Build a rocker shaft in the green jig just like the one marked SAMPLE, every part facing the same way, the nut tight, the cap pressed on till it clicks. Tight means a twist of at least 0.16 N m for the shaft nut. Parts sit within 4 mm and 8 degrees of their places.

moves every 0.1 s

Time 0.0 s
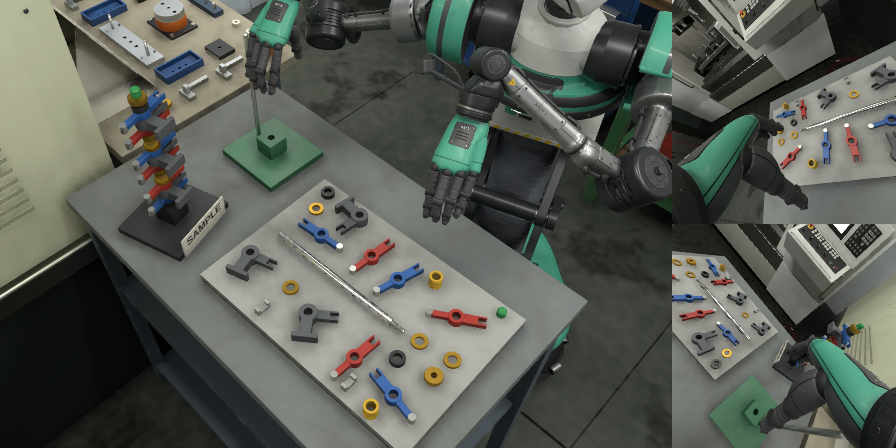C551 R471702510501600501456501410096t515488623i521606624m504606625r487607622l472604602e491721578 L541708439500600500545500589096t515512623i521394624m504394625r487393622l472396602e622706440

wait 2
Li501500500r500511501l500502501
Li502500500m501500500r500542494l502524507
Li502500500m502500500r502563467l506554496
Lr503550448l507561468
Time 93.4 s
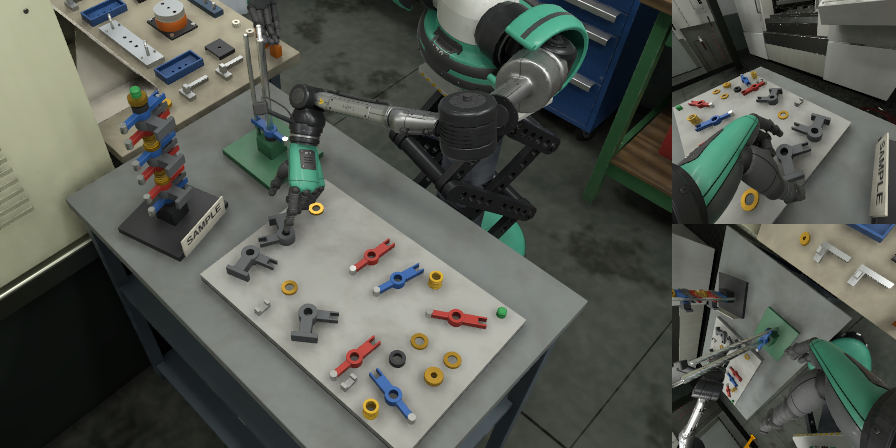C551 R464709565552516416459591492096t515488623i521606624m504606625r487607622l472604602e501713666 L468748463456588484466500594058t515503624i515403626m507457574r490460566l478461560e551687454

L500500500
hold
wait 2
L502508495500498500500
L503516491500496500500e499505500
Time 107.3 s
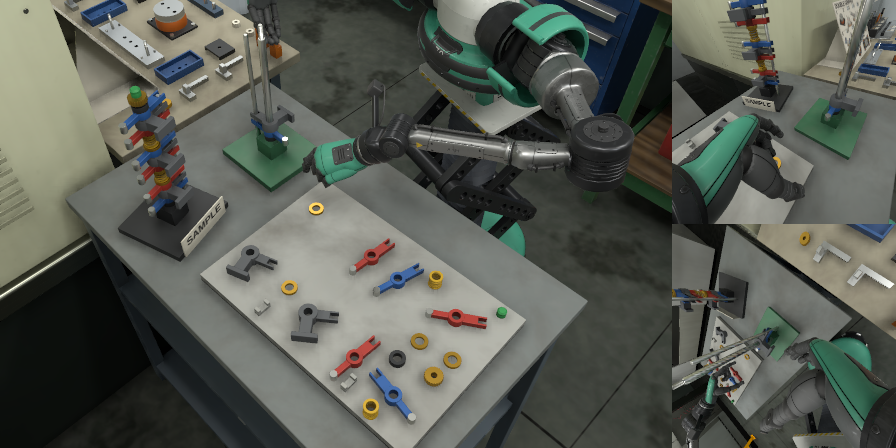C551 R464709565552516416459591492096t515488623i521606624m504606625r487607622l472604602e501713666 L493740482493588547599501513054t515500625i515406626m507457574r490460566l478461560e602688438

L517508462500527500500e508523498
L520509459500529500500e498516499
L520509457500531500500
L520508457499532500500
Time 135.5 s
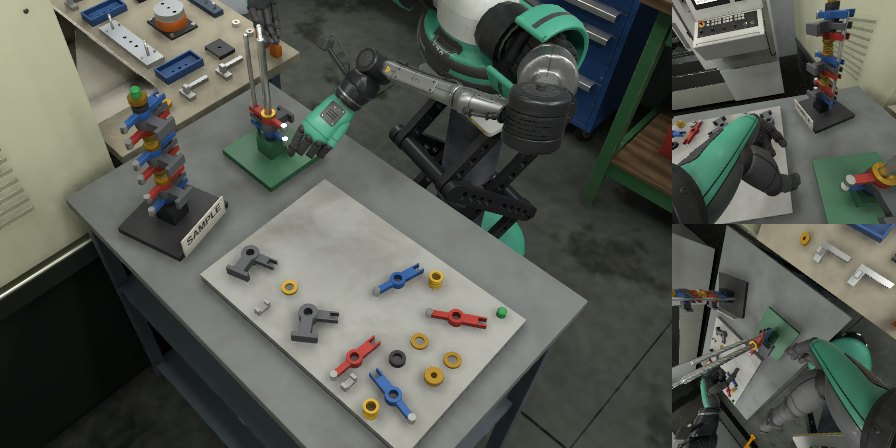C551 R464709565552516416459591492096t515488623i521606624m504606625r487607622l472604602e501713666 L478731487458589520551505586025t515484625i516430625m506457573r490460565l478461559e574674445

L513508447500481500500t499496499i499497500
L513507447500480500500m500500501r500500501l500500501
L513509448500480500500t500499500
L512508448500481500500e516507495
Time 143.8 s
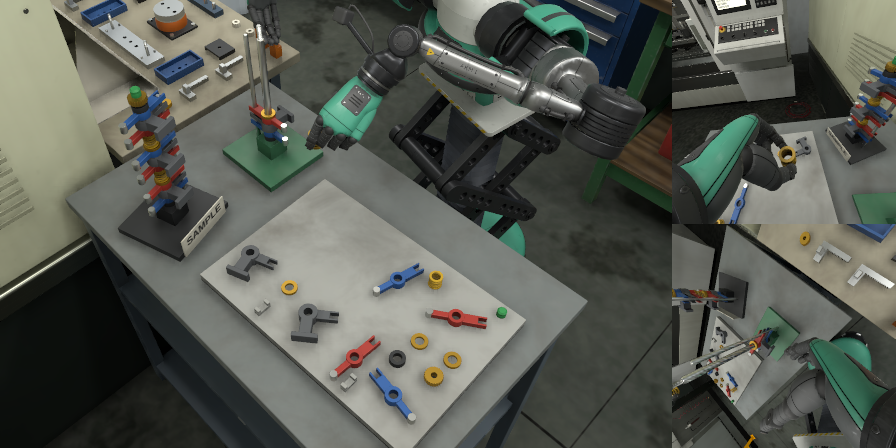C551 R464709565552516416459591492096t515488623i521606624m504606625r487607622l472604602e501713666 L487693460460588525553500585012t515472624i515435625m507455563r490457556l478458551e599673441

L487470548500523500500e485484506
L487471548501523500500e482486506
L487471547501523501500e480486507
L486473547501522501500
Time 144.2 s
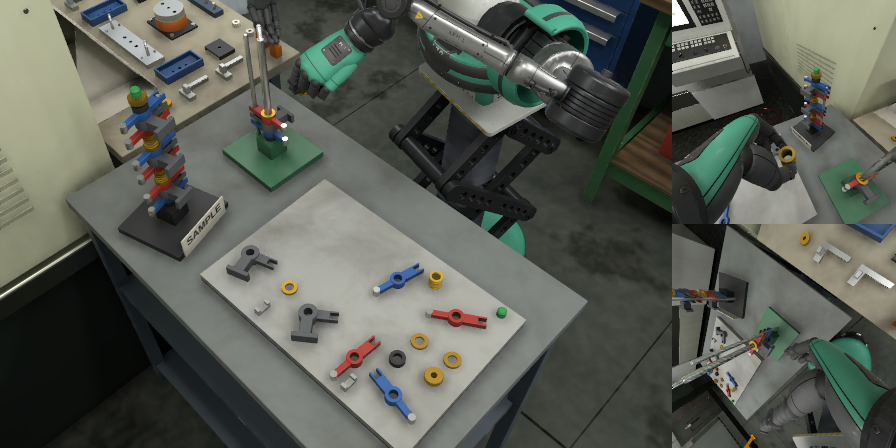C551 R464709565552516416459591492096t515488623i521606624m504606625r487607622l472604602e501712666 L483682478469588535575501566012t515472624i515435625m507455563r490457556l478458551e592667444

L483476547501520500500
L479481546500516500500
L475486544500512501500e467485517
L473493542501509501500
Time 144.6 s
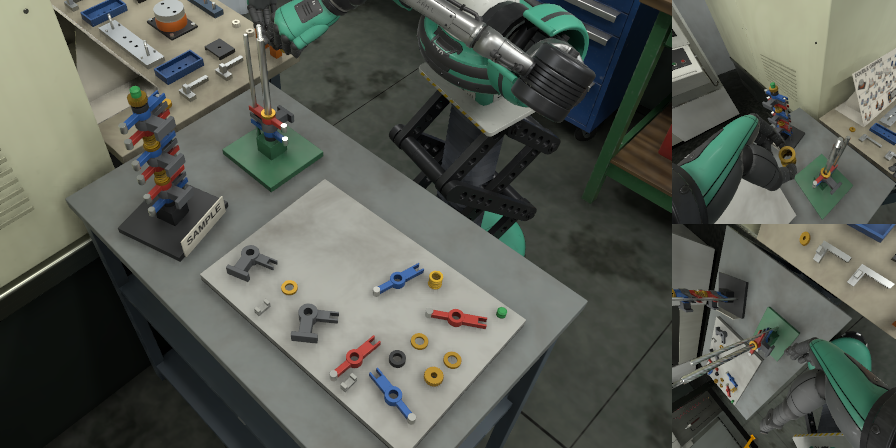C551 R464709565552516416459591492096t515488623i521606624m504606625r487607622l472604602e501712666 L473674500479588542590501544012t515472624i515435625m507455563r490457556l478458551e579661450

L471498539501505501500
L472502533500502500500
L475502527
L483502518e484495513
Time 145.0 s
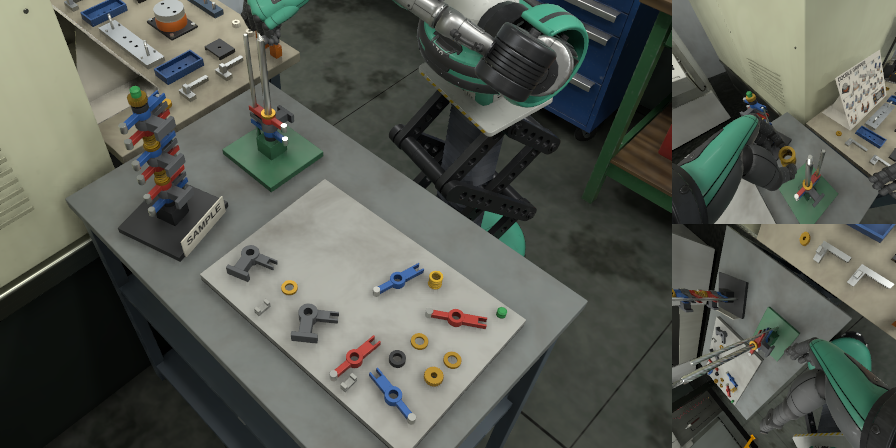C551 R464709565552516416459591492096t515488623i521606624m504606625r487607622l472604602e501713666 L462674513481589542591500541012t515472624i515435625m507455563r490457556l478458551e565658458

L492501508e494496507
hold
hold
hold
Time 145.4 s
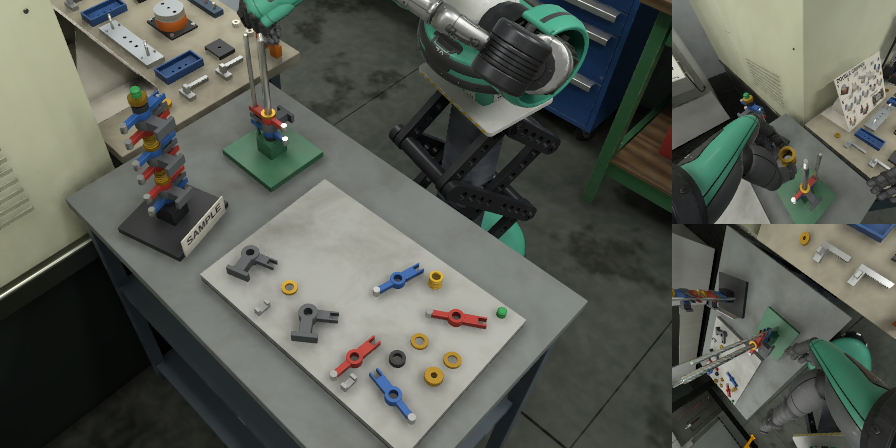C551 R464709565552516416459591492096t515488623i521606624m504606625r487607622l472604602e501713666 L461675514480588542591500541012t515472624i515435625m507455563r490457556l478458551e564657460

hold
hold
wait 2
L499501507501500501500
L498502515501500502500
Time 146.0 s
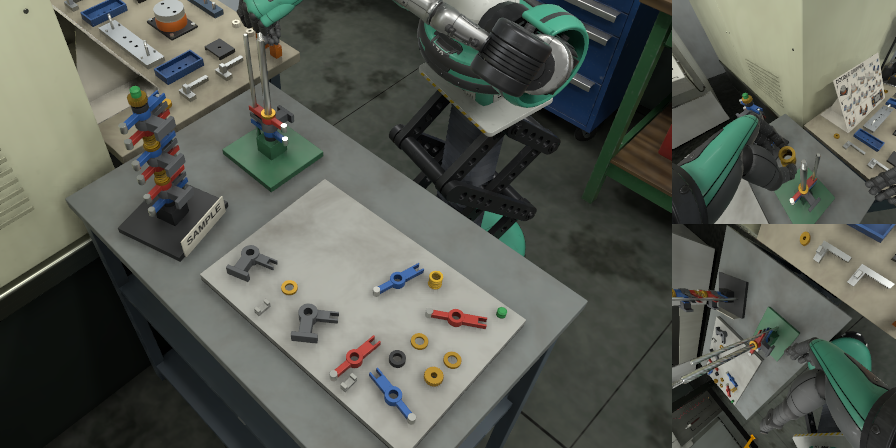C551 R464709565552516416459591492096t515488623i521606624m504606625r487607622l472604602e501713666 L461675516479588543591501541012t515472624i515435625m507455563r490457556l478458551e563657460

L497503519t500490498
L497503517500500502500
L498506510i502510497
L500511503
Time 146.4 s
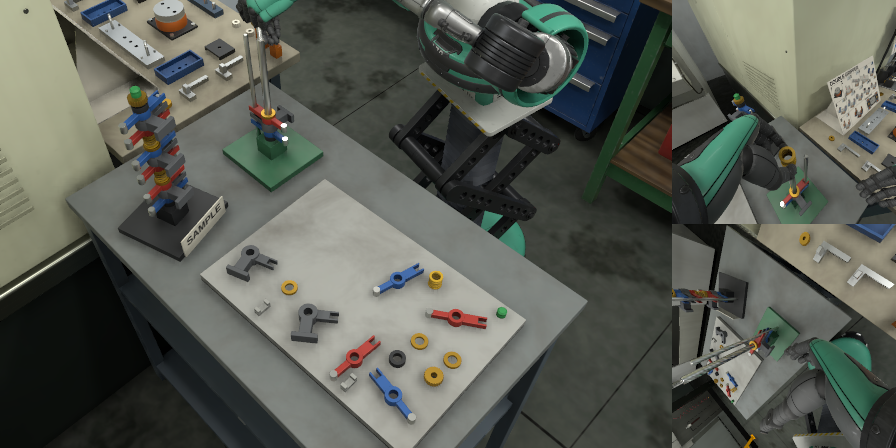C551 R464709565552516416459591492096t515488623i521606624m504606625r487607622l472604602e501713666 L460677521478587543591503541012t515473624i515436625m507455563r490457556l478458551e561656462

L501516500
L500520499e501504496
L500521500e501504496
L500522499e501505495
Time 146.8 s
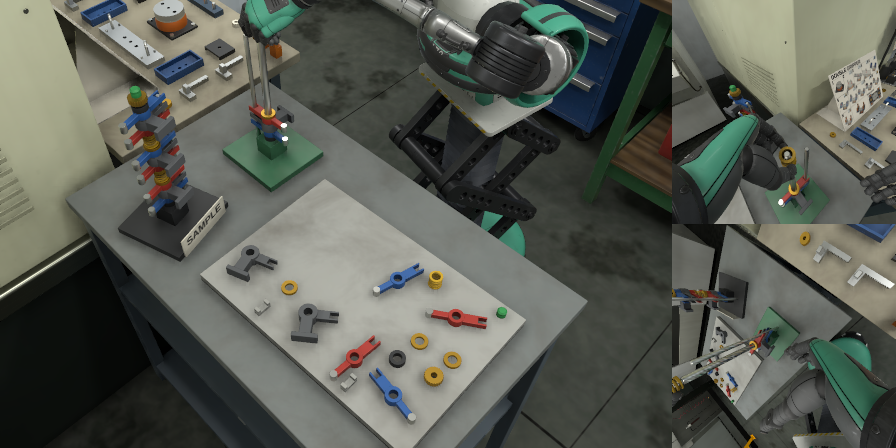C551 R464709565552516416459591492096t515488623i521606624m504606625r487607622l472604602e501713666 L460686521478587543591503541012t515473624i516436625m507455563r490457556l478458551e562658460

L500529500e500508494
L500538500e498510494
L500543500e498512493
L500543499e497512494
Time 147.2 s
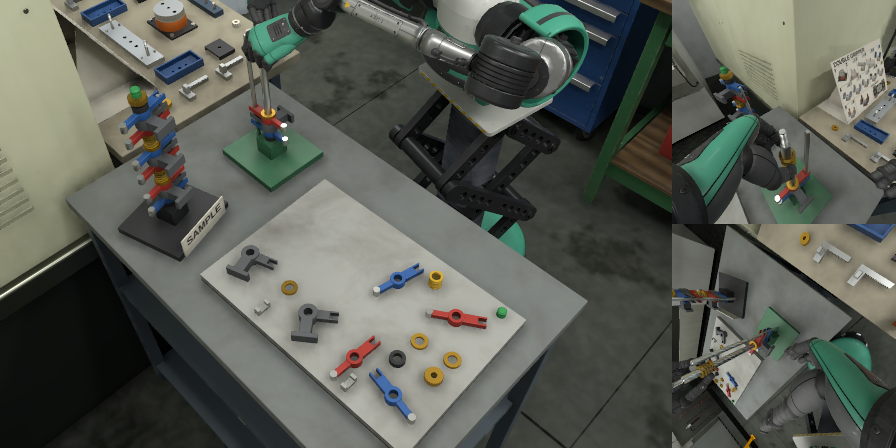C551 R464709565552516416459591492096t515488623i521606624m504606625r487607622l472604602e501713666 L459701521478587543591503541012t515473624i516436625m507455563r490457556l478458551e561662458

L501545500e496512495
L501544500e495512496
L501544500e493515496
L500543500e492515497
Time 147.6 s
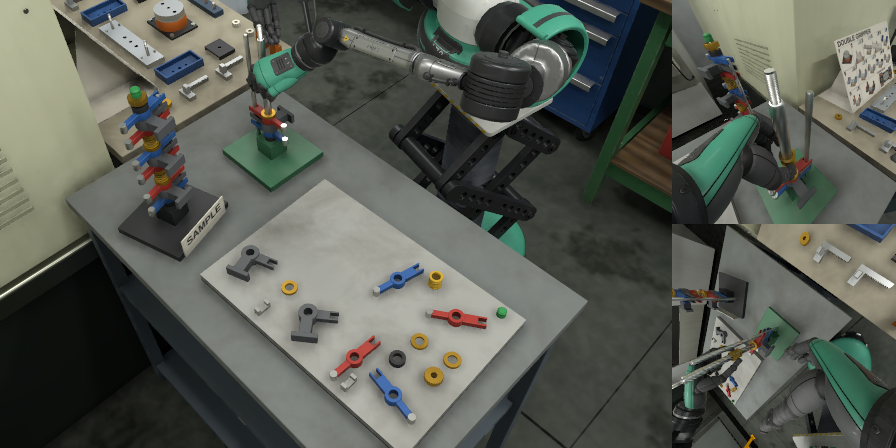C551 R464709565552516416459591492096t515488623i521606624m504606625r487607622l472604602e501713666 L460720521478587543591503541012t515473624i516436625m507455563r490457556l478458551e559667456

L500537500t502489498i501509498
L500529500
L501520500
L501513500
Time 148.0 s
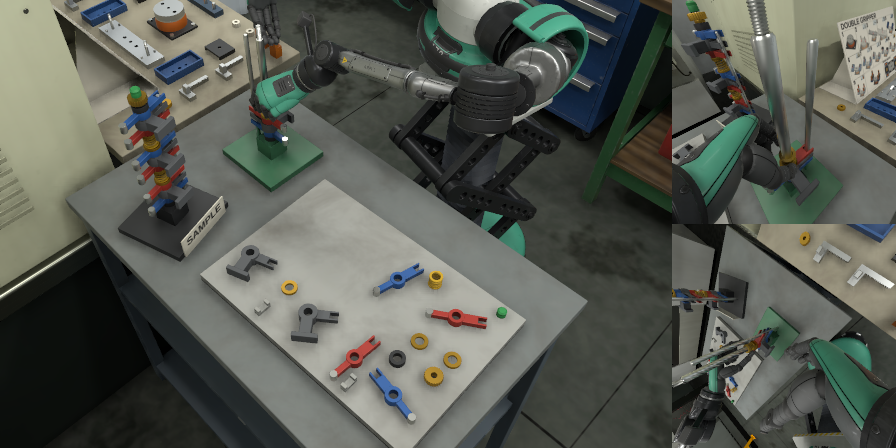C551 R464709565552516416459591492096t515488623i521606624m504606625r487607622l472604602e501713666 L460731521478587543591503541012t516472625i515435625m507455563r490457556l478458551e556673455

L501506500
hold
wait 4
Lt500491497
hold
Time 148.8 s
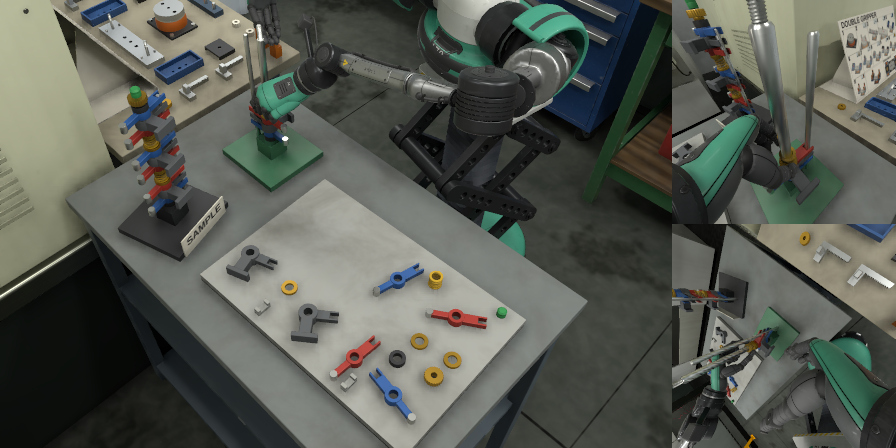C551 R464709565552516416459591492096t515488623i521606624m504606625r487607622l472604602e501713666 L460732521477587543591503541012t516471625i515435625m507455563r490457556l478458551e556674454

hold
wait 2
Lt499496500i500503500
Lt499511502i500489502m500500502r500501501
Lt499527502i499472501m500501507r500502503l501502502
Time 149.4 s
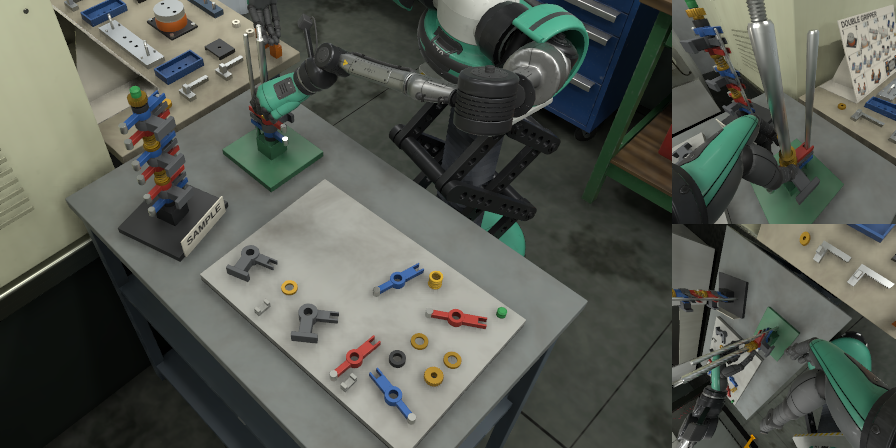C551 R464709565552516416459591492096t515488623i521606624m504606625r487607622l472604602e501713666 L460732521477587543591503541020t515477626i515429627m507456564r490457556l478458551e556674454

Lt499533500i499468499m500501509r500501505l501501503
Lt500530497i501475497m500501508r500501505l501503505
Li501485496l501502506
Lr500500502
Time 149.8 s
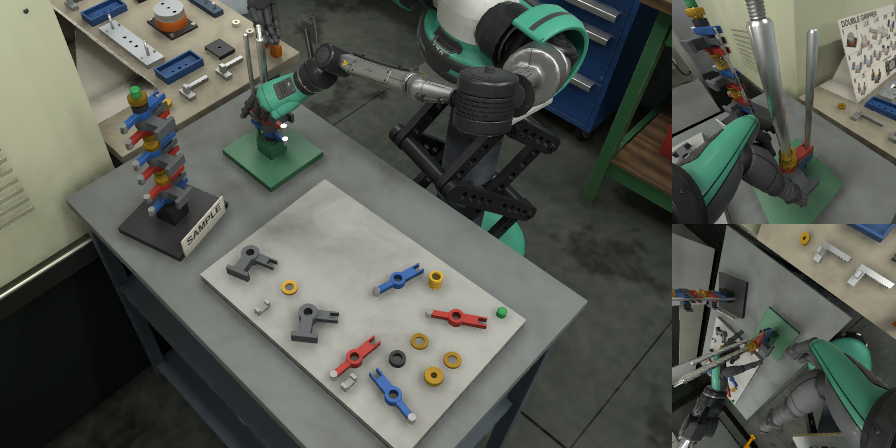C551 R464709565552516416459591492096t515488623i521606624m504606625r487607622l472604602e501713666 L460732521478587543591503541069t515511623i515397624m507457573r490459562l479461557e556674454

Li500496499r500500502l500500503
Lr500500502
L500499500t500493501i500508502r500501503
L502491495t500487501i500512502
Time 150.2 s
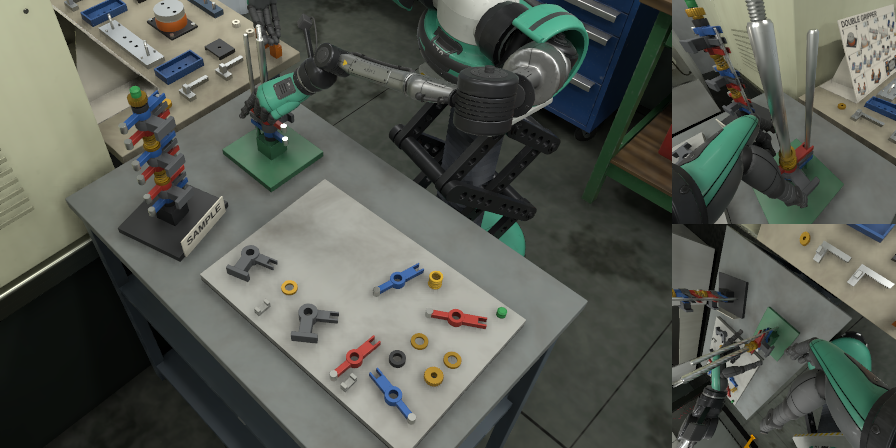C551 R464709565552516416459591492096t515488623i521606624m504606625r487607622l472604602e501713666 L460732521478587543591503541065t515508624i515399625m507457574r490459565l479461559e556674455

L505481489t500486500i500511501r500501502e513491495
L511478478t500488494i500511495e525490488
L517481468t500488488i500512489e532494484
L522488459500499500500t501488484i501513483e540501479
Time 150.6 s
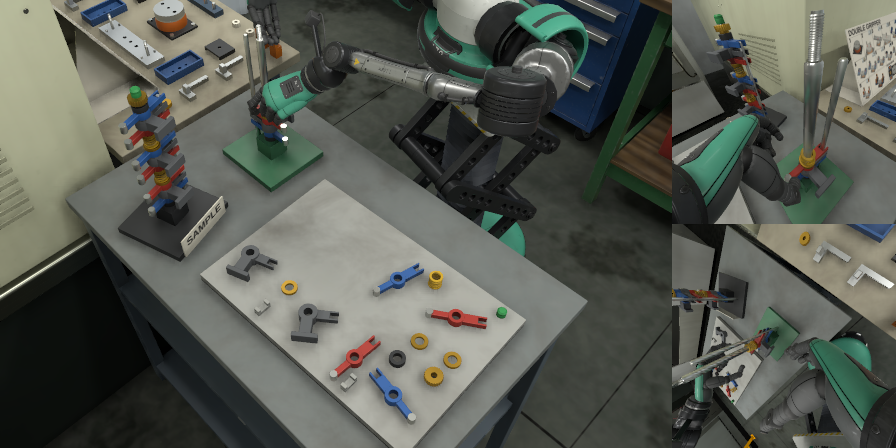C551 R464709565552516416459591492096t515488623i521606624m504606625r487607622l472604602e501713666 L465724510477587543591503542038t516490616i515417617m507457574r490460566l479461559e565671450

L526494456500497500500t500492489i501510487e543506479
L529503454500494499500t500494493i500503493e543511481
L531509454500491499500t499500500i499499500e544513484
L532512455500490499500t501493498i501506498m500500499r500500498l500500499e546515486
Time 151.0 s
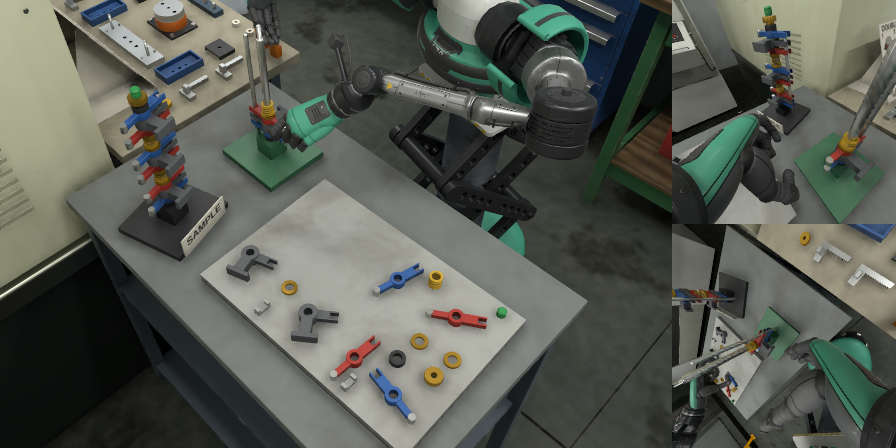C551 R464709565552516416459591492096t515488623i521606624m504606625r487607622l472604602e501713666 L477726491473587541586503551029t516483608i516422608m507457574r490460566l479461559e583675442

L532513455500490499500t500497499i500502499m499500501r500499500l501500500e546518489
L532512455500490499500t501492498i501507498m500500499r500500498l500500499e545519493
L532513455499490499500t500502500i500498501m500500501r500500501l500500501e545522496
L532513455499490499500e545525499
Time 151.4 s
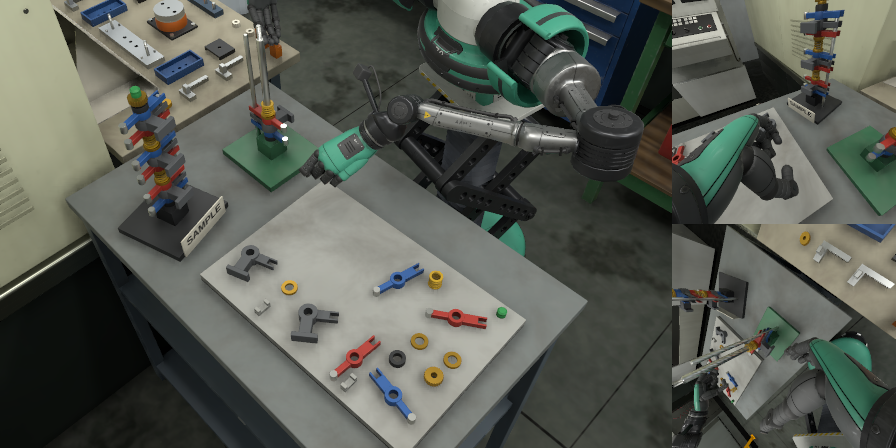C551 R464709565552516416459591492096t515488623i521606624m504606625r487607622l472604602e501713666 L490731472468587536578503563022t516479606i517427607m506457574r490460565l478461559e603683439

L531513454500489499500e544524503
L531512454500489500500
L532513455499490500500
L532513456500490499500
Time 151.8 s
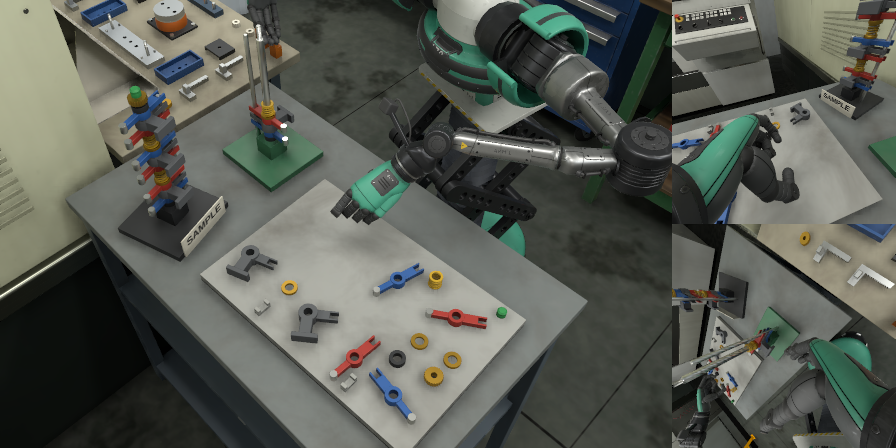C551 R464709565552516416459591492096t515488623i521606624m504606625r487607622l472604602e501713666 L503736453463587531568503574026t516481606i517425608m506457574r490460566l478461560e621694441

L531512455500489499500
L531512454500489499500
L532513455499490499500
L532512455499490499500
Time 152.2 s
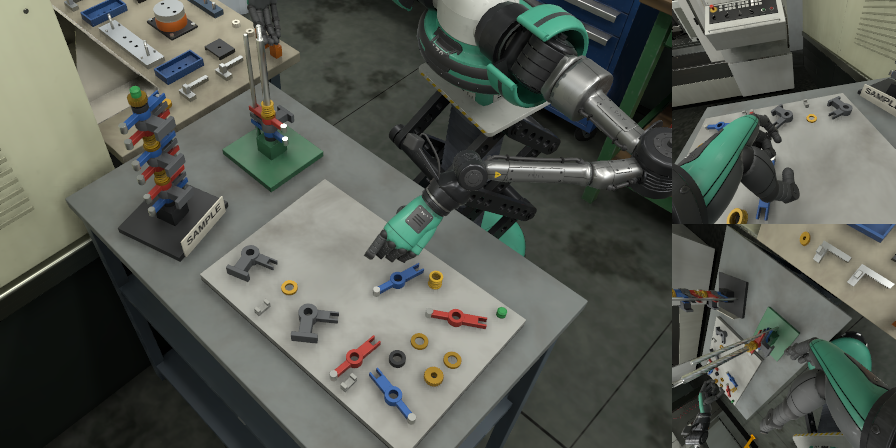C551 R464709565552516416459591492096t515488623i521606624m504606625r487607622l472604602e501713666 L516742433459588525556502583026t516481606i517425608m506457574r490460566l478461560e634703448

L531512455500489499500e520516515
L531512454500489500500e518516515
L531513455499490500500e516513514
L532513455499490499500e511509511
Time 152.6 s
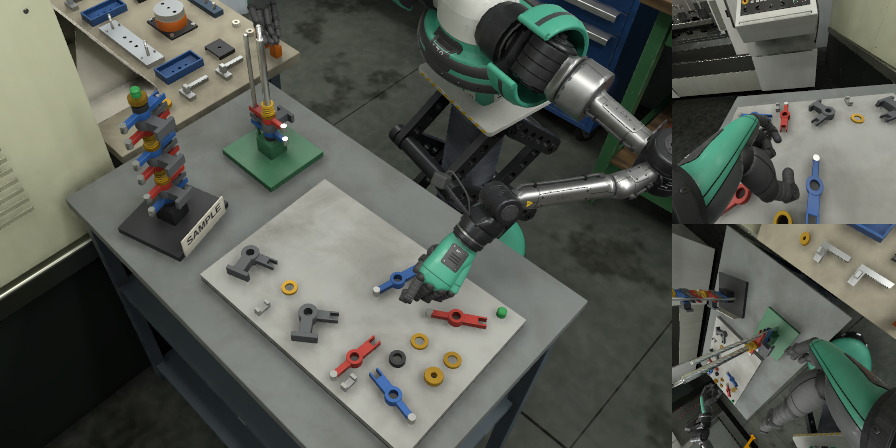C551 R464709565552516416459591492096t515488623i521606624m504606625r487607622l472604602e501713666 L529747414456588518543502590026t516481606i517425608m506457574r490460566l478461560e642709454

L531512455500489499500e509508509
L531511455500489500500
L531513456500490500500
L526510463499492499500
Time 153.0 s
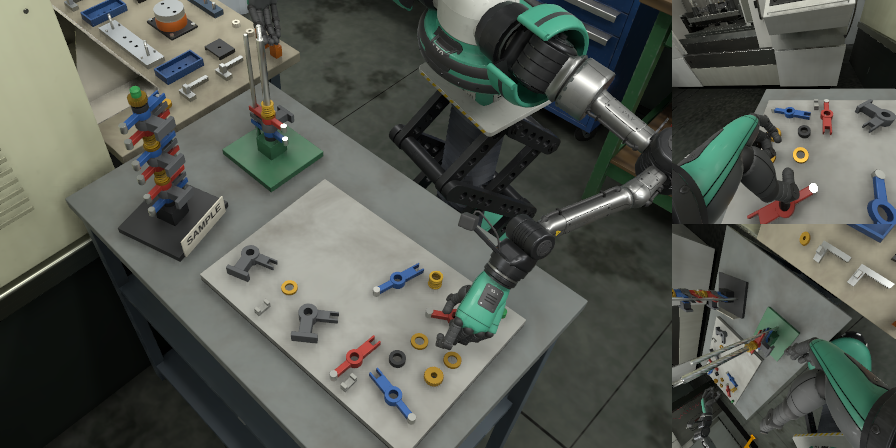C551 R464709565552516416459591492096t515488623i521606624m504606625r487607622l472604602e501713666 L542752395454588512529502596026t516481606i517425608m506457574r490460566l478461560e645711457

L519507472499493499500
L510504485e500504501
L504501495e500504501
hold
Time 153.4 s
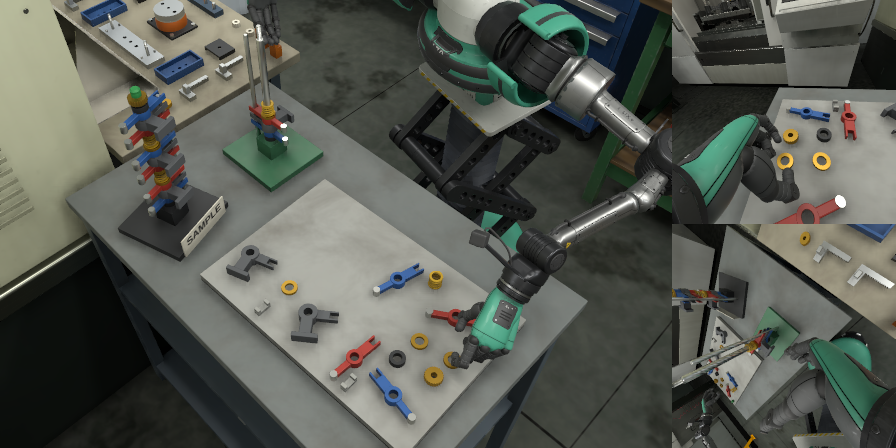C551 R464709565552516416459591492096t515488623i521606624m504606625r487607622l472604602e501712666 L546753390454588510525502597026t516481606i517425608m506457574r490460566l478461560e645712457

hold
hold
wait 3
L500508495
L500516491500499500500
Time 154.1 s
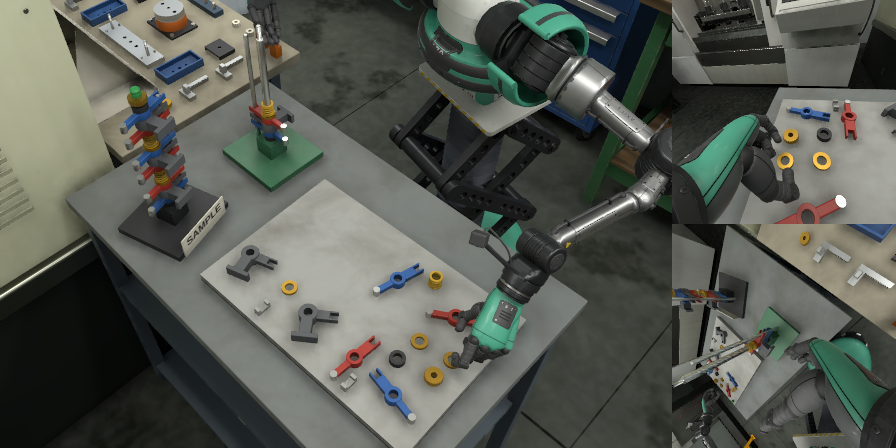C551 R464709565552516416459591492096t515488623i521606624m504606625r487607622l472604602e501712666 L546755389454588510525502597026t516481606i517425608m506457574r490460566l478461560e645712457

L499520492
L499519496
L500517498e499492497
L501514499e498490496
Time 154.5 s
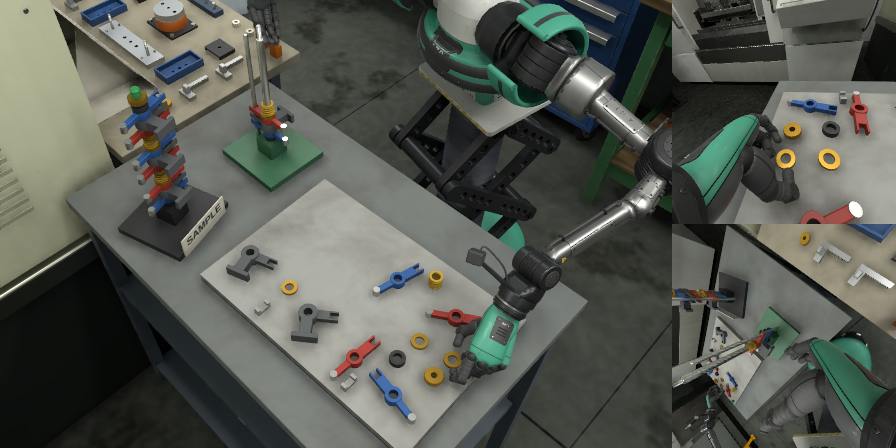C551 R464709565552516416459591492096t515488623i521606624m504606625r487607622l472604602e501713666 L546763386454588509524502597026t516481606i517425608m506457574r490460566l478461560e643709455

L500509501
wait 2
L500501500
hold
Lt500501500
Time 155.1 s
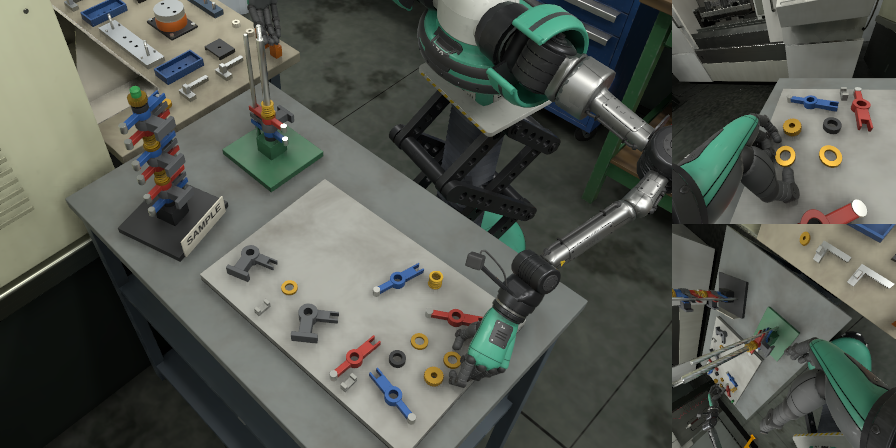C551 R464709565552516416459591492096t515488623i521606624m504606625r487607622l472604602e501713666 L546765387454588509524502597026t516481606i517425608m506457574r490460566l478461560e643708454

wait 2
Lt500496500i500505500
hold
Li500505500
Li500505500
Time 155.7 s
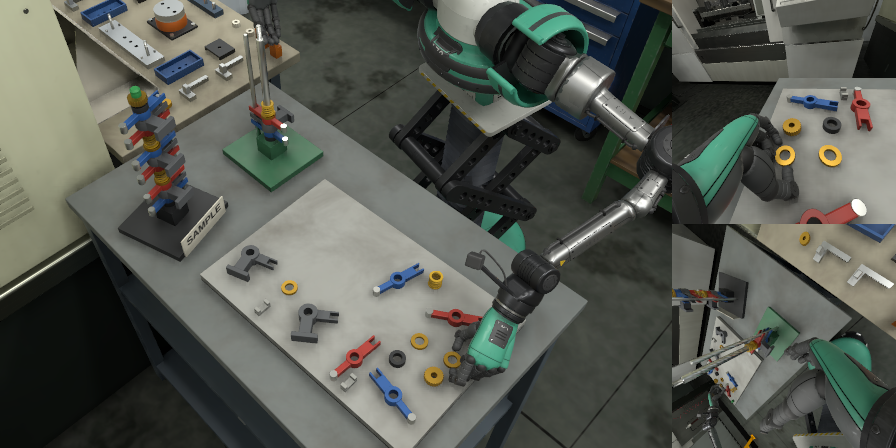C551 R464709565552516416459591492096t515488623i521606624m504606625r487607622l472604602e501713666 L546765387454588509524502597021t517479606i517429608m506457574r490460566l478461560e643708454

Lt500498500i500505500
Li501505500
Lt500496500i500505500
Lt500495500i500500499
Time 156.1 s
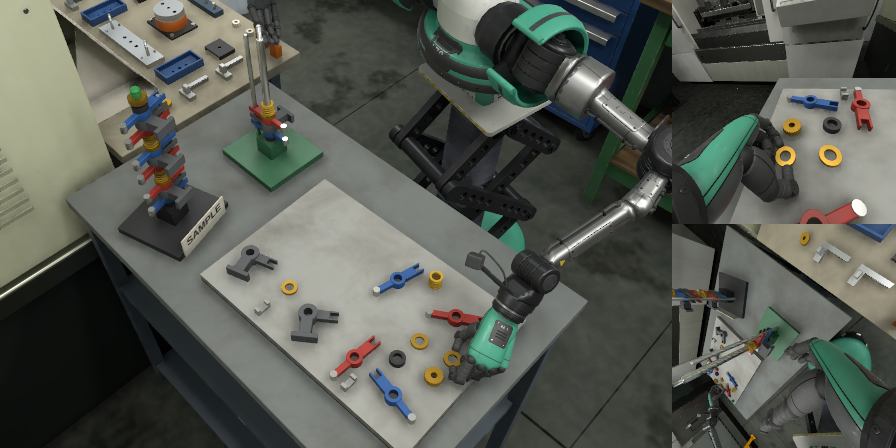C551 R464709565552516416459591492096t515488623i521606624m504606625r487607622l472604602e501713666 L546765387454588509524502597017t517477606i517434608m506457574r490460566l478461560e643708454

Lt500497499i501503498m500500499r500500499l501500499
Lt500497499i501504498m500500498r500500498l501499498
Lt500497499i501505499m500500497r500500497l501500497
Li501506499m500500497r500500497
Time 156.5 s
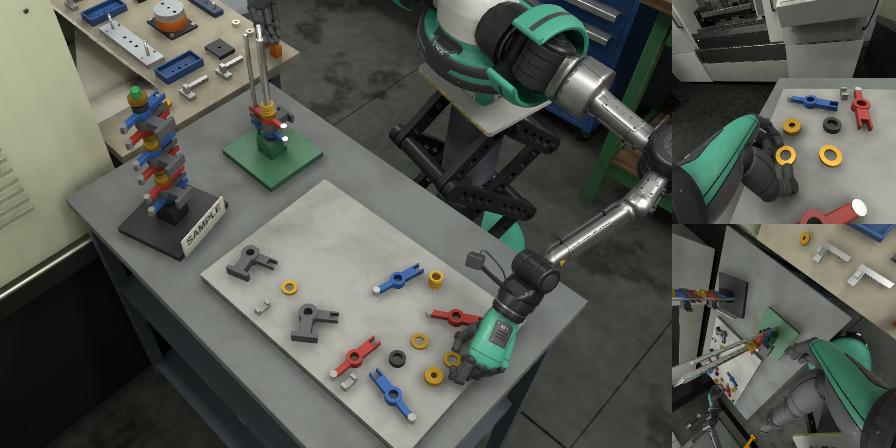C551 R464709565552516416459591492096t515488623i521606624m504606625r487607622l472604602e501713666 L546765387454588509524502597015t518476607i518434608m506457572r490460564l479461558e643708455

Lt500496498i501506498m500500497r500500497l500500498
Li501507497m500500497l500499498
Lt500495498i501508497r500499498
Lm500499498r500499498l500499498
L500495500t499494497m500499498r500499498
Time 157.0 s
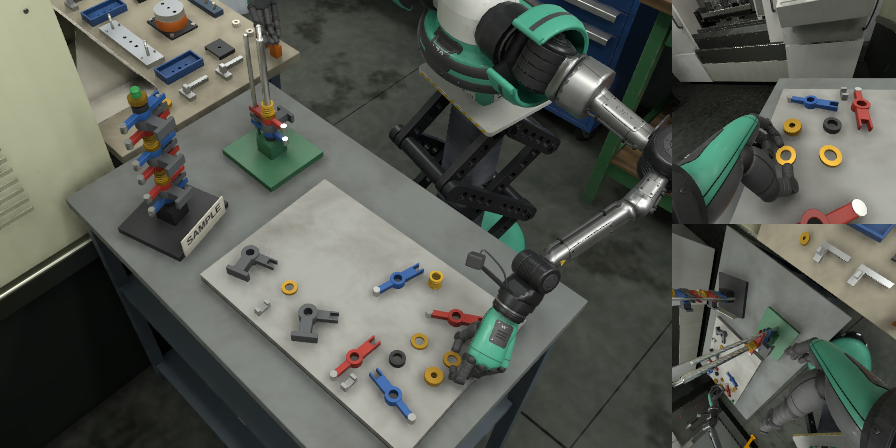C551 R464709565552516416459591492096t515488623i521606624m504606625r487607622l472604602e501713666 L546765387454588509524502597015t518475607i518434608m506457568r490459561l479460555e643708455

L500484500t499493497i501509496m500499498r500499498l500499498
L496472504500501501500i502510496m500500497r500499498
L492465512500503500500t500496498i501507497m500500497r500499498l500499498
L485465523500506500500t500497498i501506498r499499498
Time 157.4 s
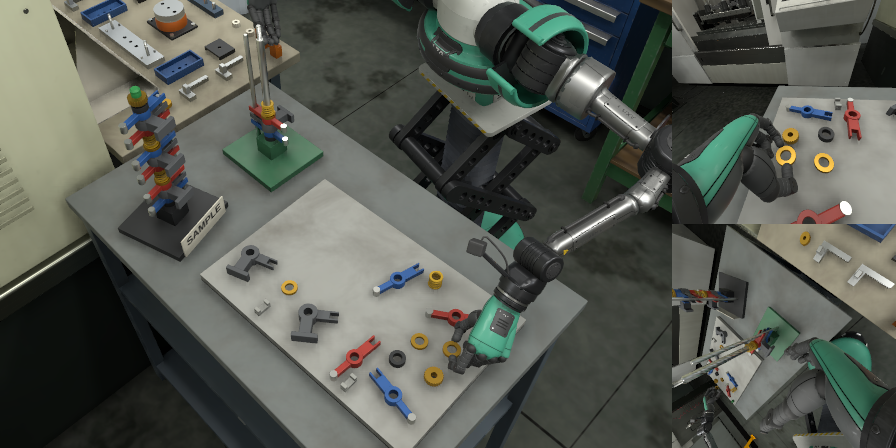C551 R464709565552516416459591492096t515488623i521606624m504606625r487607622l472604602e501713666 L545755389454588510525502597015t517475607i518434608m506456565r490458558l478459553e644708456

L479468533500508500500m500499498e501501501
L475470539500510500500t500495497i501508497r500499498l500500499e497501498
L474470540500510500500t500494497i501509496e495500496
L474471540500510500500t501493497i502510496
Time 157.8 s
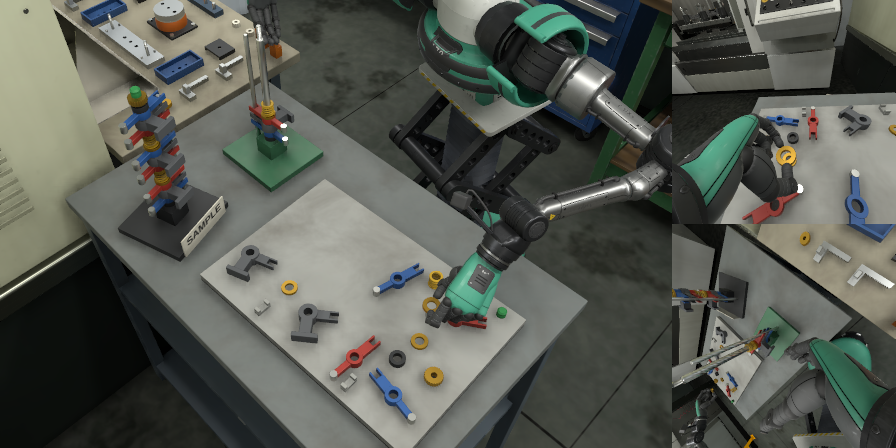C551 R464709565552516416459591492096t515488623i521606624m504606625r487607622l472604602e501712666 L535742404456588515537503593016t517475607i517434608m506455563r490457556l478458551e644708455

L474470541501510500500t501492496i502511495
L474471541501510500500t501491496i502512495
L473470541500510500500
L473470541500511500500
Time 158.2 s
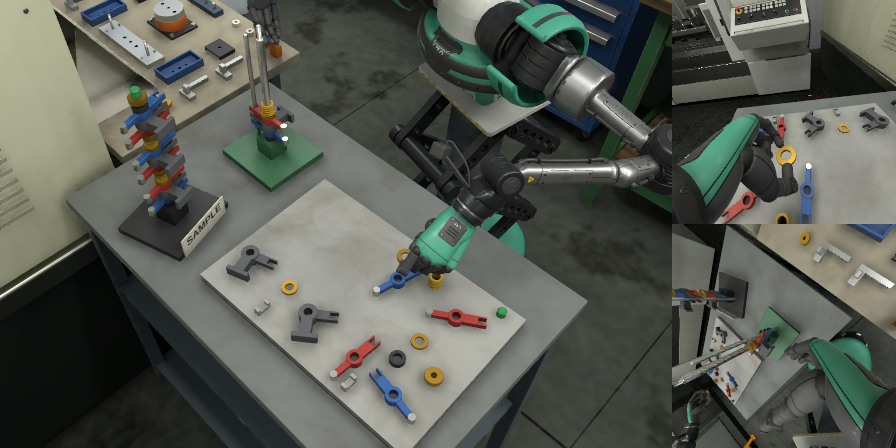C551 R464709565552516416459591492096t515488623i521606624m504606625r487607622l472604602e501712666 L524730421459589521550503587016t517475607i517434609m506455563r490457556l478458551e639704451

L474470541501510500500
L474471540501510500500
L474471540500510500500
L474471540500510501500
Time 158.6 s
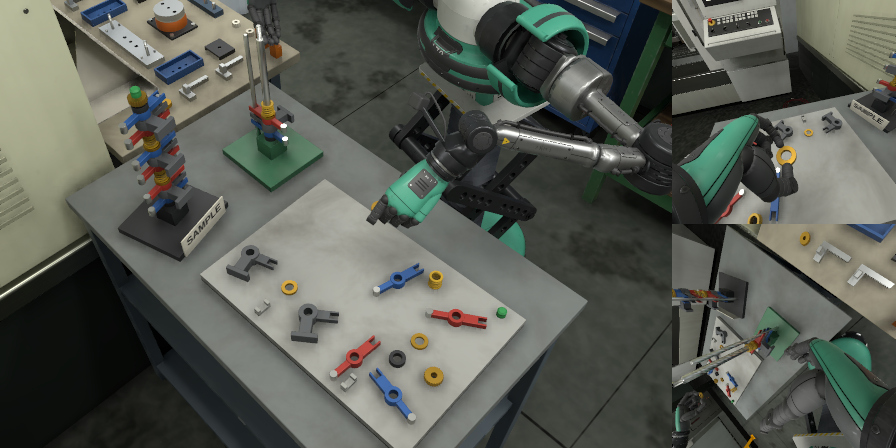C551 R464709565552516416459591492096t515488623i521606624m504606625r487607622l472604602e501712666 L513718439462589527562502578016t517475607i517434609m506455563r490457556l478458551e630698445

L474470541500510501500
L474470541501510500500
L474470541501510500500e468473493
L474471540500510500500
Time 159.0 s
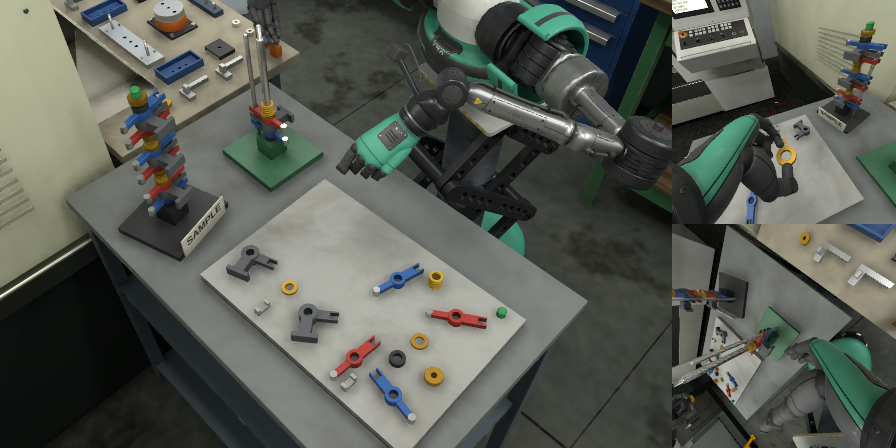C551 R464709565552516416459591492096t515488623i521606624m504606625r487607622l472604602e501713666 L503706456467588533573502569016t517475607i517434609m506455563r490457556l478458551e618689441

L474470540500510500500t500493496i502510495
L474471541501510500500t500494497i502509496
L474471541501510501500t500493496i502510495
L474471541500510501500t500492496i502511494
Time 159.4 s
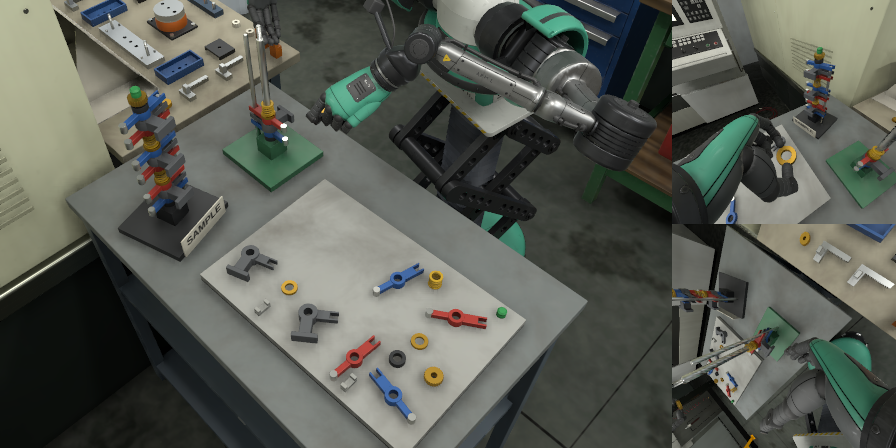C551 R464709565552516416459591492096t515488623i521606624m504606625r487607622l472604602e501713666 L492693473472588537582502557016t517475607i518434609m506455563r490457556l478458551e603677440

L474471540500510501500t500493496i502510495e465472509
L473473540500509500500t500496498i501507497e463473512
L472476540500508500500t500495497i501508496e464477513
L471482540500506500500t500494497i501510496
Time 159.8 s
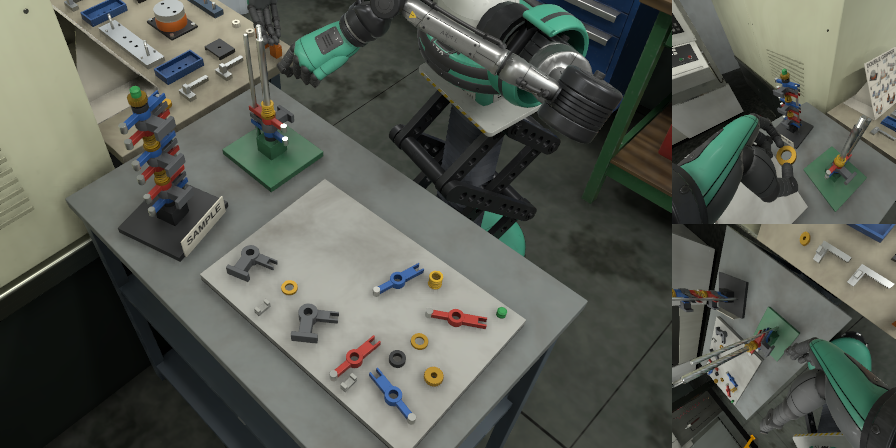C551 R464709565552516416459591492096t515488623i521606624m504606625r487607622l472604602e501713666 L482683488477589540588502547016t517475607i518434609m506455563r490457556l478458551e587666445

L470487539500505501500t500493496i502511495
L469494538501503501500t500492496
L468498536501502501500t500491496i502512494e466488520
L471502531e470489521
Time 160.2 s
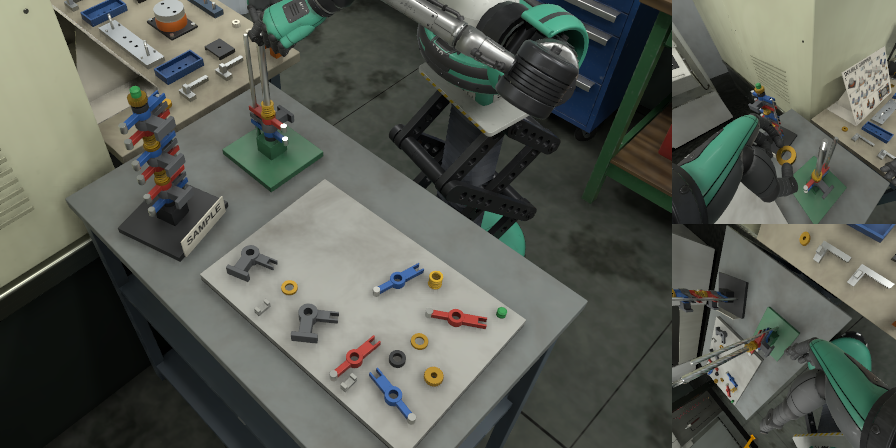C551 R464709565552516416459591492096t515488623i521606624m504606625r487607622l472604602e501712666 L468679507480588542591501541016t517475607i517434609m506455563r490457556l478458551e571660453

L476503526
L484502517
L493500507t500493497i502510495
L499500501t500496498i501507497
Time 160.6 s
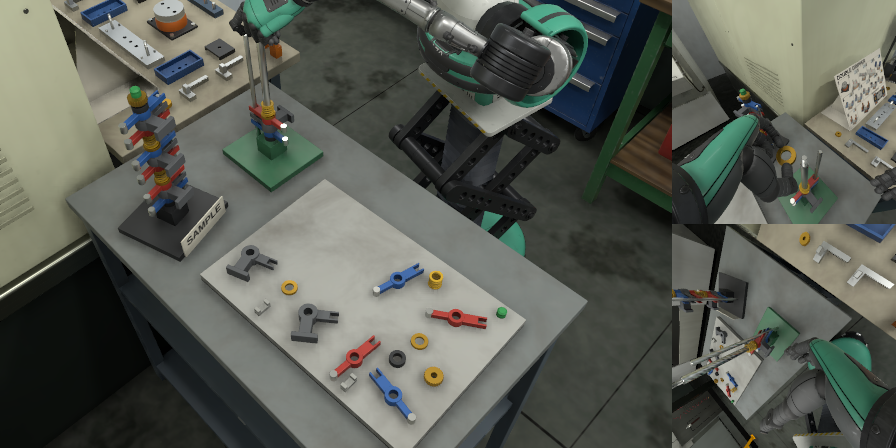C551 R464709565552516416459591492096t515488623i521606624m504606625r487607622l472604602e501713666 L460680514480588542591502541016t517475607i517434609m506455563r490457556l478458551e563658458

Lt500498498
hold
hold
hold
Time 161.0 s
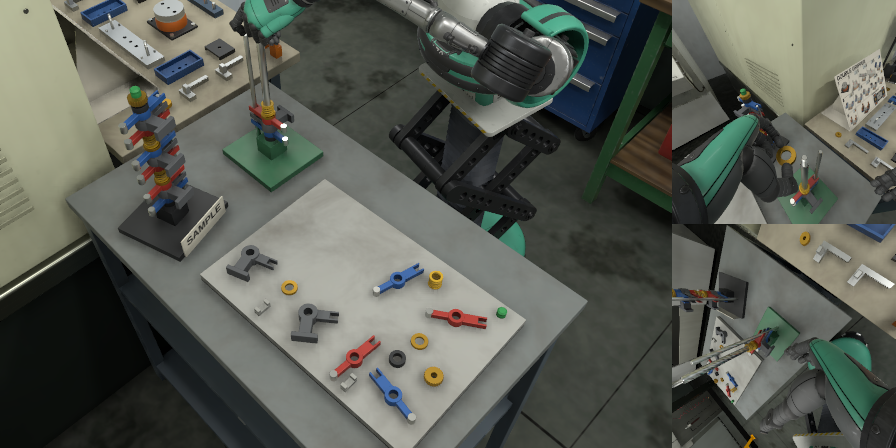C551 R464709565552516416459591492096t515488623i521606624m504606625r487607622l472604602e501713666 L461680514479588542591502541016t517475607i517434609m506455563r490457556l478458551e564658458

hold
hold
hold
L499500507
L498500514
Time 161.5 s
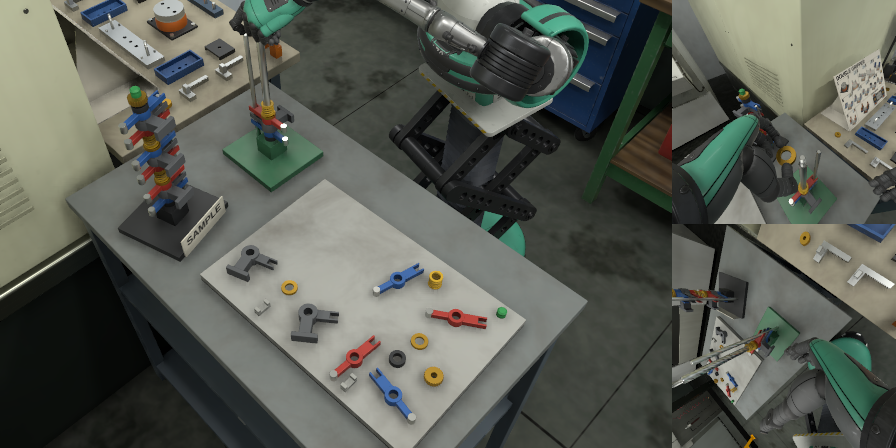C551 R464709565552516416459591492096t515488623i521606624m504606625r487607622l472604602e501713666 L460680516479588542591502541016t517475607i517434609m506455563r490457556l478458551e563658459

L497500518i501506497m500500501r499500501
L497501516l501500501
L499505509
L500510503501500501500m500501501
